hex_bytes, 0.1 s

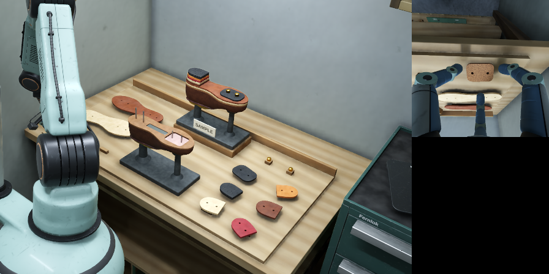R -395 910 1306, 20 94 28, -46 -17 87, 75, tips 0 -45 147, 39 23 147, -39 23 147. Base. Camera 962, 4 57 82, 100 -7 0

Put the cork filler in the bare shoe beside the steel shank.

80B7FA81F8008008007AC8008218007E57EB8008157F6803800800800
